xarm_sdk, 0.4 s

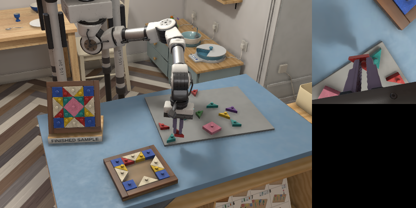R 785 184 82, 0 1 -100, -52 -86 0, 11. Base. Camera 1786 -343 936, -77 33 -54, 39 92 1
arm.set_servo_cartesian([784.7, 184.4, 82.0, -179.8, 0.3, -31.1])
arm.set_gripper_position(84)
base.move(0.0, 0.0, 0.0)

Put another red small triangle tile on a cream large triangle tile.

arm.set_servo_cartesian([815.1, 110.1, 88.2, -180.0, 0.5, -61.1])
arm.set_gripper_position(0)
base.move(0.0, 0.1, 0.0)
